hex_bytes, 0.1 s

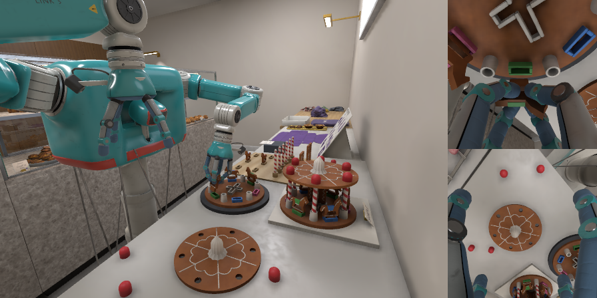R -167 88 411, 0 100 0, 46 0 89, 126, tips 0 -73 123, 72 0 123, 0 72 123, -72 0 123. L -41 289 670, -23 96 -16, 96 19 -22, 11, tips 0 12 123, 12 0 122, 0 -12 122, -12 0 123. Base. Camera 1224, -1 27 96, 100 5 0

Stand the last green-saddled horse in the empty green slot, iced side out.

80080080080080080000080080080080080080080080080080080080080C8108277FA7F9803FFF800800800800800800800800800800800800800800800
